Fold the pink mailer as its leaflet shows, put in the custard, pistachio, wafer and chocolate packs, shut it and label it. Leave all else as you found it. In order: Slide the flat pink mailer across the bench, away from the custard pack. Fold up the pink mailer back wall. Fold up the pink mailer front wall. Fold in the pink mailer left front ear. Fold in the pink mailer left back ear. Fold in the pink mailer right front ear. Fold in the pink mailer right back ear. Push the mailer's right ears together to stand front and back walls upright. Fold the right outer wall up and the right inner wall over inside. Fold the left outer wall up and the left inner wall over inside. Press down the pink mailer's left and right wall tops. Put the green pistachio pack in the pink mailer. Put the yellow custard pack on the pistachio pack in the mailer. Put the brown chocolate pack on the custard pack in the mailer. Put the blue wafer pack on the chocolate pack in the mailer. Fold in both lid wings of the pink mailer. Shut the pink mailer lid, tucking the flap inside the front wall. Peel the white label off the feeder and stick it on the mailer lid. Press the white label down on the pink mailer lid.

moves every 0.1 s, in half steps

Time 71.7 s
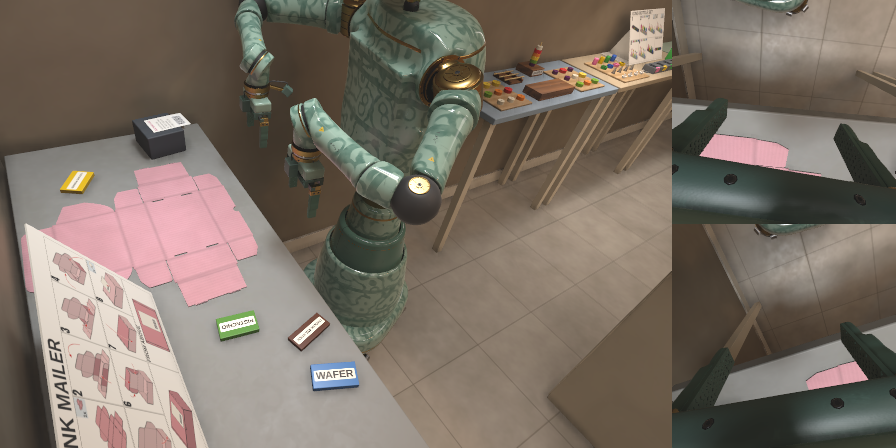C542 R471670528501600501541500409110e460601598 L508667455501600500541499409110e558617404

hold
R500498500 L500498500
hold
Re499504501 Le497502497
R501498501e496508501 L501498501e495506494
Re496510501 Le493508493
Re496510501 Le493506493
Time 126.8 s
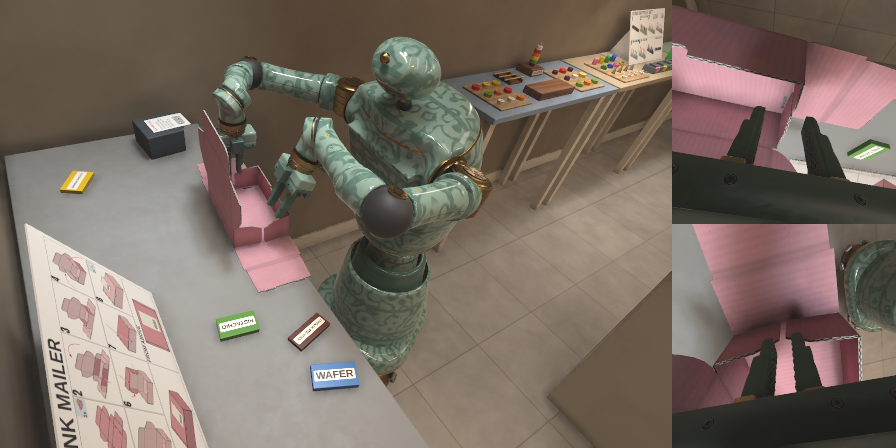C542 R460680495500600500589500545017e460639565 L492674449458588479546501411039e545620395

L480552472488500522489
L464566473492500515500
L458570476496500507487
L468552483
L485528492500500500480
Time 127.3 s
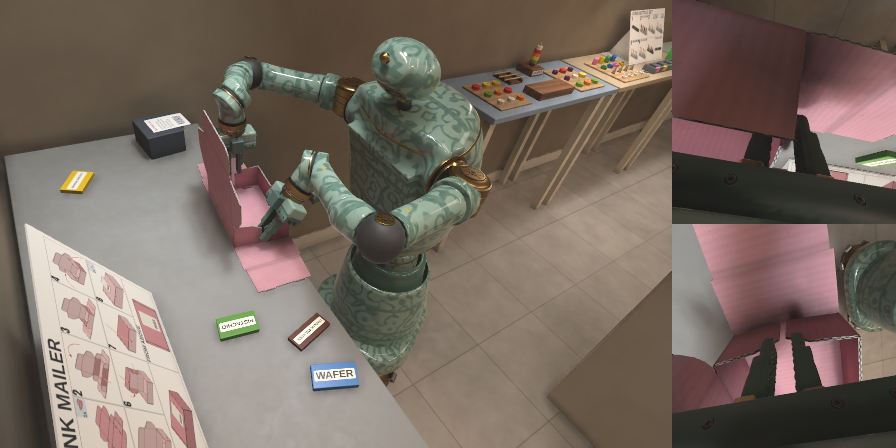C542 R460680495500600500589500545017e460638565 L484689443448581474546500411020e544634393

L493512498
R500510500 L497506503
hold
hold
hold
R498488507499506499500
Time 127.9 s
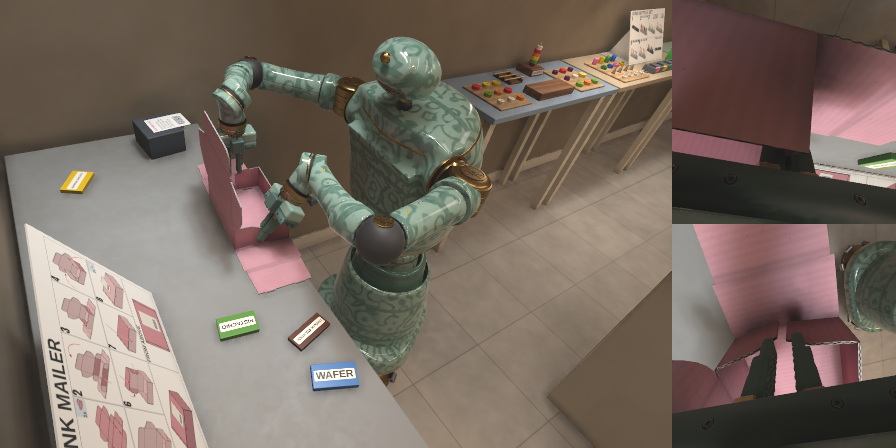C542 R460680495500600500589500545017e460639565 L484690442448581474545500411002e544635393

R499470514494514497495
R499468523490524495500
R500482527490530493500
R500492530489534491500
R499498531489534491496
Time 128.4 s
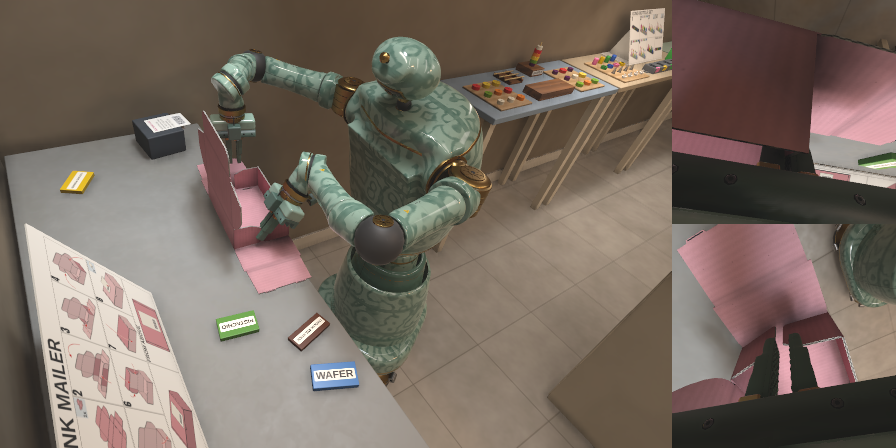C542 R459675501504600492597498523012e463636575 L483690443448581474545500411002e544635393

R500500533489534491500
R500500533489534491500
R500500533488534492500
R499502531489534491494
R500504530490532490500 L506506503501496499500
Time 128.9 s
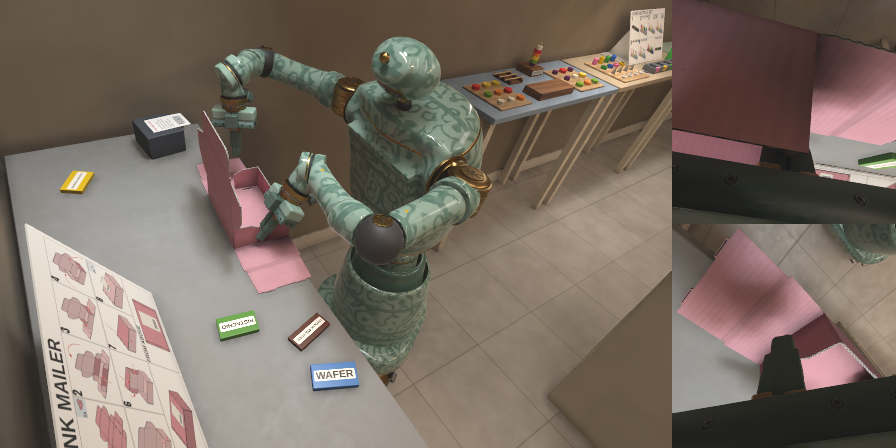C542 R459675509507598479599491491000e469638589 L483690443448581473545500411002e543635393

R500506530490532490500 L511506506501494499500
R500508530491530484500 L514506509501494499500
R502512528491528478500 L517506509500494500500
R502516528490528477500 L517506509500492500500
R502518528490528477500 L517506509501492499500
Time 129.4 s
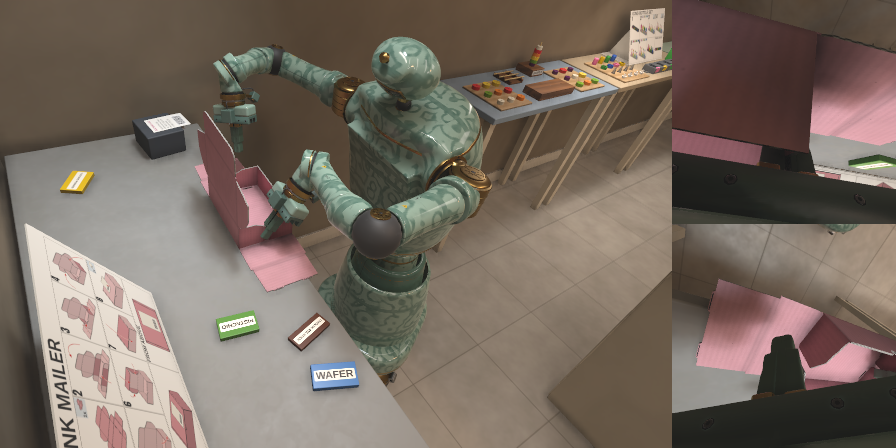C542 R460678517515593468590473465000e477640601 L486690444450581470551500414002e542632395

R502516528491526476500
R500518527491526476500
R500518527491526476500 L503506503
R502518528490526477500
R502518528490526477500
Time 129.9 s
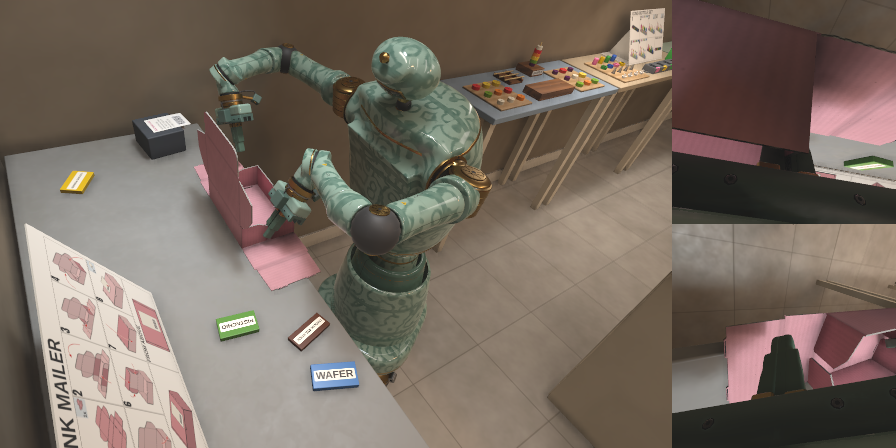C542 R460683525525585454570451448000e486641610 L487690445450581470552500415002e541631396

R502516528491526476500
R499518528491528476500
R500522527491526478500
R503532524488526481500
R504544519485524484500
